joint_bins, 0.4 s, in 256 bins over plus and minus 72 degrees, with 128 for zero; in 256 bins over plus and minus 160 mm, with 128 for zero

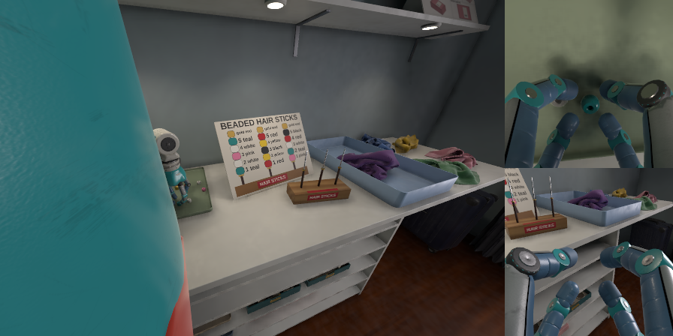R joints 5 29 -72 108 -86 -42 -123, 320 -29 147, 85 53 0, 38 -61 -70, 30, tips 0 -22 123, 22 0 123, 0 21 123, -22 0 123. L joints -33 56 11 94 -120 69 10, 153 625 29, 0 1 -100, 92 39 0, 29, tips 0 21 123, 21 0 123, 0 -21 123, -21 0 123. Torso joints 565. Base. Head 58 28. Camera 124 77 407, 47 75 -47, 85 -53 0

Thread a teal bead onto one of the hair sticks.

128 128 128 128 128 128 128 59 128 128 128 128 128 128 128 128 128 128 128 128 130 127 126 125 127 126 127 58 128 128 128 128 128 128 128 128 128 128 128 128 128 128 128 128 128 128
